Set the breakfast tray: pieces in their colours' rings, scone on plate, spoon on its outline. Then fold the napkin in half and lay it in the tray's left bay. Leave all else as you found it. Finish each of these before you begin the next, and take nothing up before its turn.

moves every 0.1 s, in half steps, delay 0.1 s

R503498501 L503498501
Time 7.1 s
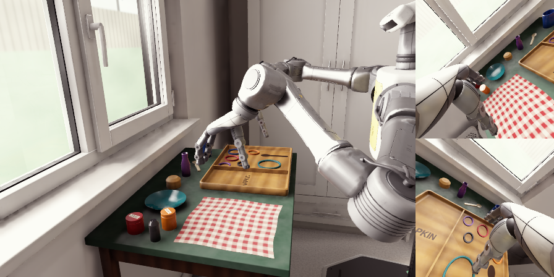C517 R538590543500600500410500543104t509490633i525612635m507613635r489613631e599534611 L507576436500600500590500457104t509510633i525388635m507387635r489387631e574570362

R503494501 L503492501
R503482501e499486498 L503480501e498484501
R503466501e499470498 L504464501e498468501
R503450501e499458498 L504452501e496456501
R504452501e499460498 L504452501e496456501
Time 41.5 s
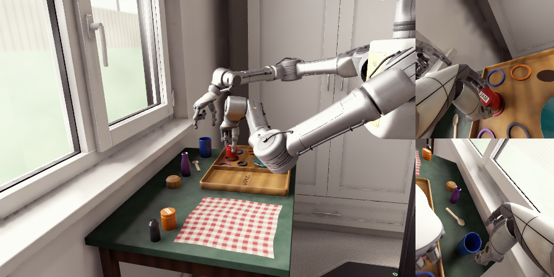C517 R492588584500600500409500459048t511507634i516595636m507547580r489544571e599534621 L520611564500600500524500403040t514479634i526423635m506423636r488453560e546579455

L502508498t500485498
L502506498t500485498
L502504498t500485497
L502504498t500485497
L502502498t500492499i499503499m500504499
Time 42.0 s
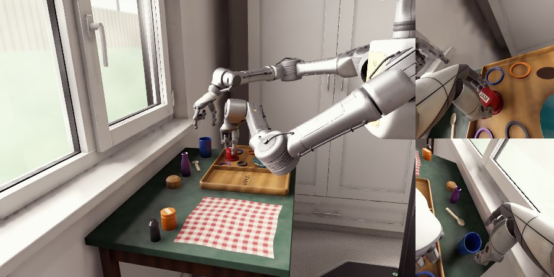C517 R492588584500600500409500459048t511507634i516595636m507547580r489544571e599534621 L520614563500600500524500403040t514479634i526423635m506423636r488453560e547580455

L502502498t500500501i500501500m500501500
Lt500501500i500499500m500499500
hold
Lt500500499i500499500m500499500
Lt500501500i500499500m500499500
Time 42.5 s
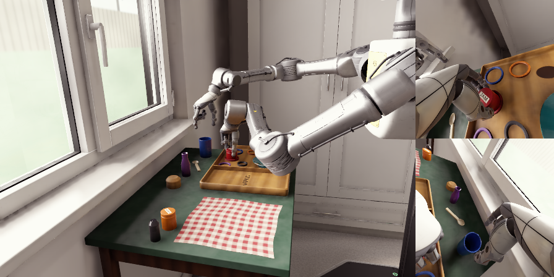C517 R492588584500600500409500459048t511507634i516595636m507547580r489544571e599534620 L520614563500600500524500403045t513482634i526421635m506421636r488453560e547580455

Lt499505500i500495500m500495500
Lt499507500i500492500m500491500r500502505
Lt499504500i500493500r500501505
Lt500500499m500496499r501501506
L502488498t500498500r501501505
L502470498r500501505
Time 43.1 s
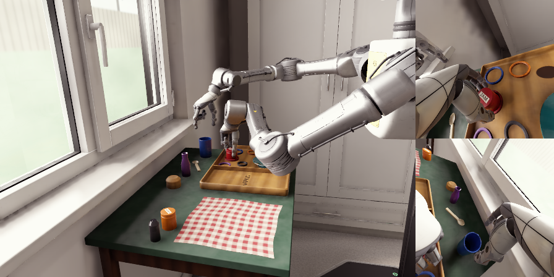C517 R492588584500600500409500459048t511507634i516595636m507547580r489544571e599535620 L520614563500600500524500403058t513486634i526413635m506412635r489455566e547580455

L497448494t500499500r500501504
L485432486t500494500i499503500m500502500r500501502
L464436472t500499500i500502500m500501500
L441456456t500499500i500501500
L425474445t500494500i500503500m500504500r500500499
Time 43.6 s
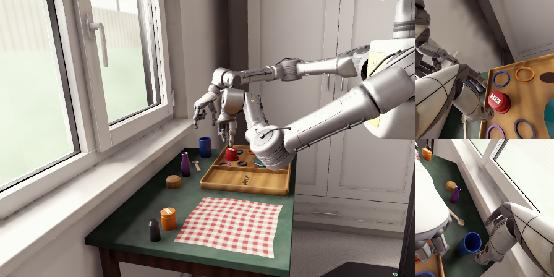C517 R492588584500600500409500459048t511507634i516595636m507547580r489544571e599535620 L514600560500600500524500403053t513483634i526415636m506413635r489457571e541573452

L420484440500498500500t500499500i500501500m500501500r500500501
L420484440t500498500i500502500m500501500r500500501
L420484440t500503500i500499500
L420484440
L420486440
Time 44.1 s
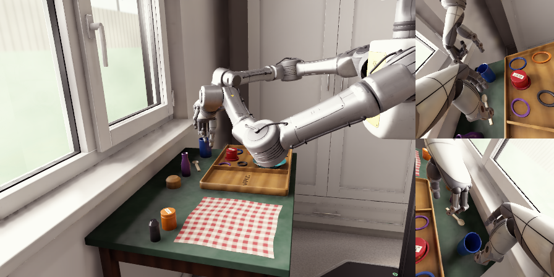C517 R492588584500600500409500459048t511507634i516595636m507547580r489544571e599534621 L494597546500600500525500403049t513481634i526417636m506415635r489457572e536567444

L424488441
L429488446
L443496456498500500500
L460508469
L481512483
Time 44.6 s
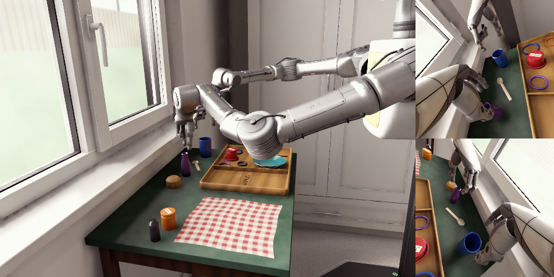C517 R492588584500600500409500459048t511507634i516595636m507547580r489544571e599534621 L473595531500600499525499403051t513483634i526416636m506415635r489457572e532560439

L495506493
hold
hold
L504498497
hold
L502504498
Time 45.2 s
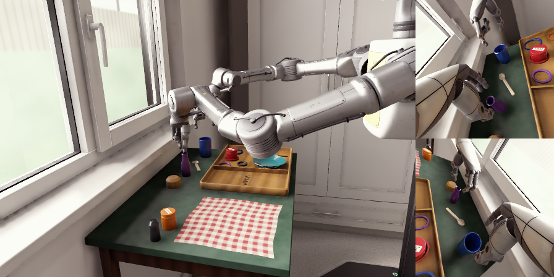C517 R492588584500600500409500459048t511507634i516595636m507547580r489544571e599534621 L471596529500600499525499403051t513483634i526416636m506415635r489457572e532560439

L504514497502500500500
L504526497
L502536498
L502542498
L503546495
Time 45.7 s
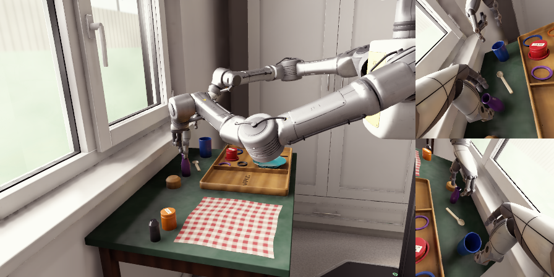C517 R492588584500600500409500459048t511507634i516595636m507547580r489544571e599534621 L471605529500600500525500403051t513483634i526416636m506415635r489457572e534564440

L501544496t501497500i500504500m500503500
L502538498i500502500m500501500r500500499
L504530499t501492499i500504499m500503499r500500498
L504520497t500498500i500503500m500502500r500500499
L502510498t501497500i500505500m500504500r500500501
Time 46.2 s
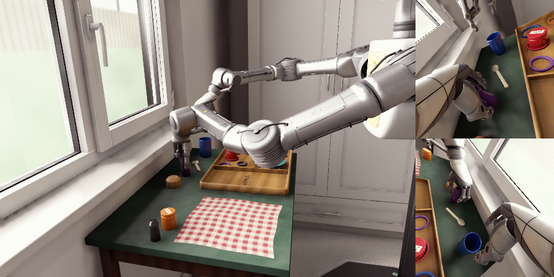C517 R492588584500600500409500459048t511507634i516595636m507547580r489544571e599534621 L471614529500600500525500403042t514477634i526420635m506418635r489457570e536568441

L502504498t500497501m500504501r500500501
Li500503500m500504500
Lt500499500i500501500m501500500
L502496498t500494499i500504500m500503500r500500499
Lt501489498i499507499m500505499r500500497e496492503
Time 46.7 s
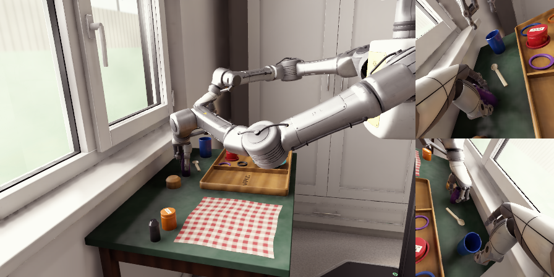C517 R492588584500600500409500459048t511507634i516595636m507547580r489544571e599534621 L471615529500600500525500403034t515474634i526425635m507422635r489457571e536568441

Lt501486496i499508498m500507498r500500497
Lt500490497i499506498r500500497
Lt500489498i499508499m500505499r500500497
Lt500489498r500500497
Lt500489498r500500497
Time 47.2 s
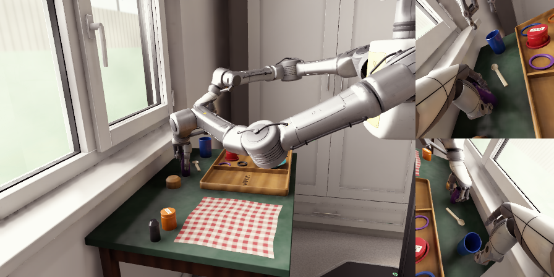C517 R492588584500600500409500459048t511507634i516595636m507547580r489544571e599535621 L471615529500600500525500403029t515471634i525427636m507426635r489456566e535567440

Lt500489497i499507498r500499497
Lt500489497r500499497
L504492499t500489497r500499497
L508478501t500488497r500499498
L521466504502502500500t500488498
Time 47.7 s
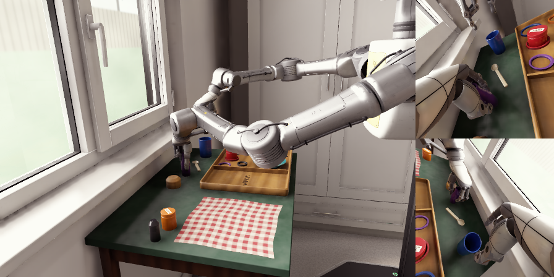C517 R492588584500600500409500459048t511507634i516595636m507547580r489544571e599535621 L472613529500600500525500403029t515472634i525427635m507426635r489455561e535567440

L539458511502504500500t500489498r500498499
L556458518500506500500t500488497
L574458525500510500500t500486496i499507498m500505498
L585462529500512500500t500486496
L589466530500512498500t500487496
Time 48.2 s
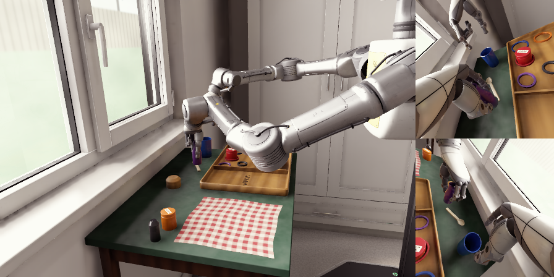C517 R492588584500600500409500459048t511507634i516595636m507547580r489544571e599535621 L488603535499600501518501402029t515471634i526427635m507426635r489453560e536569437

L589474532500512498500t500487497i499508498
L591486532500512498500t500487497
L580506528500510498500t500487497
L559530520500508500500t500487497
L536542510t500487497
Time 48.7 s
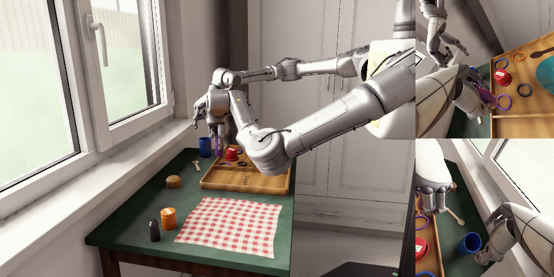C517 R492588584500600500409500459048t511507634i516595636m507547580r489544571e599535621 L509603543500600500509500400029t515471634i526427635m507426635r489453560e539574438

L515536503t500487497
L506524499502502498500t500487497
L504510497t500487497
L502500498t500487497
Lt500487497
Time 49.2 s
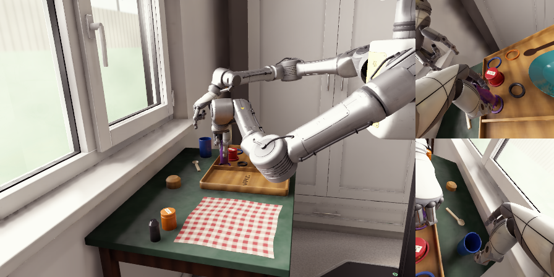C517 R492588584500600500409500459048t511507634i516595636m507547580r489544571e599535621 L511609544500600501507501400029t515471634i526427635m507426635r489453560e541577438

Lt500487497
L502498498t500487497
L502502498t500487497
L501506496t500487497
L501508496t500487497m500505499
L501508496t500487497
L502508498t500487497
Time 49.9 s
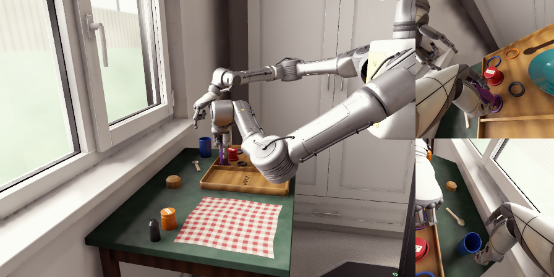C517 R492588584500600500409500459048t511507634i516595636m507547580r489544571e599535621 L511611544501600501507501400029t515471634i526427635m507426635r489453560e541578438

L502506498t500487496
L502502498t500487497
L502502498t500494499i500504499m500503499
L502502498t500500501i500501500m500501500
Lt500501500i500499500m500499500
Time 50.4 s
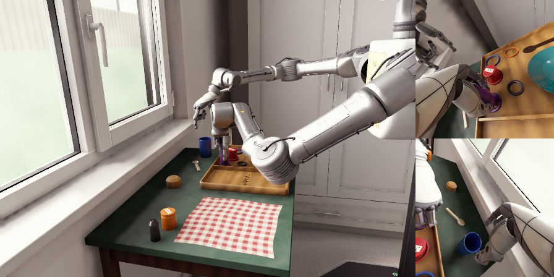C517 R492588584500600500409500459048t511507634i516595636m507547580r489544571e599535621 L511613544501600501507501400030t515473634i526427635m507426635r489453560e542579438

hold
Lt500500499i500498500m500498500
Lt500501500
Lt499505500i500495500m500495500
Lt499506500i500494500m500495500r500502505
hold
Lr500501506
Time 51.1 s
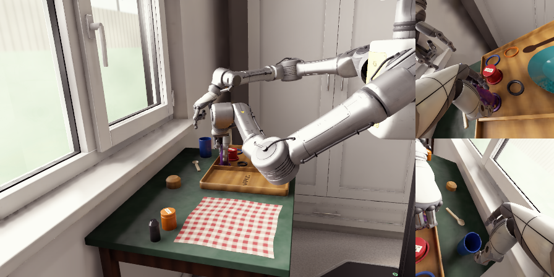C517 R492588584500600500409500459048t511507634i516595636m507547580r489544571e599535621 L511613544501600501507501400043t514478634i526420635m507419635r489455563e542579438

L502488498r500501506
L502466498
L502440498t499503500i500497500m500497500r500501503
L502416498500498500500t499506500i500494500m500494500r500501502
L495408487500494500500
